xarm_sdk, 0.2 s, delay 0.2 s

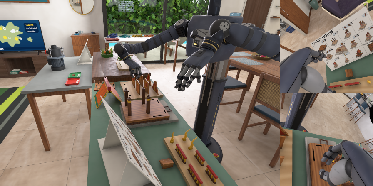R 479 -224 217, -1 2 -100, -63 78 2, 17, tips 16 32 123, 24 64 125, 6 64 124, -10 41 65, -21 39 59. L 549 320 382, 0 0 -100, -100 0 0, 96, tips 15 12 123, 21 -106 124, 4 -106 125, -13 -107 122, -28 -104 102. Base. Camera 1028 725 632, -47 -76 -44, -85 52 1
right.set_servo_cartesian([479.2, -223.8, 216.6, 178.6, 0.5, -141.2])
right.set_gripper_position(150)
right.move_thumb(15.6, 31.9, 123.2)
right.move_index(23.6, 63.7, 124.6)
right.move_middle(6.1, 63.9, 124.2)
right.move_ring(-9.7, 40.5, 65.3)
right.move_little(-21.5, 39.0, 59.1)
left.set_servo_cartesian([549.3, 319.9, 382.0, 180.0, 0.0, -90.0])
left.set_gripper_position(850)
left.move_thumb(15.1, 12.0, 123.1)
left.move_index(21.1, -105.7, 124.2)
left.move_middle(4.0, -106.2, 125.3)
left.move_ring(-12.5, -106.9, 121.6)
left.move_little(-28.1, -104.4, 102.2)
base.move(0.0, 0.0, 0.0)

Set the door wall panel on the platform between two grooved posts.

right.set_servo_cartesian([438.0, -275.9, 203.3, 178.1, -0.2, -124.0])
right.set_gripper_position(197)
right.move_thumb(14.6, 27.9, 124.2)
right.move_index(23.6, 65.7, 125.6)
right.move_middle(6.1, 64.4, 124.6)
right.move_ring(-9.7, 40.5, 66.3)
right.move_little(-21.5, 39.0, 60.1)
left.set_servo_cartesian([549.3, 319.6, 382.2, 180.0, 0.0, -90.0])
base.move(-0.1, 0.0, 0.0)
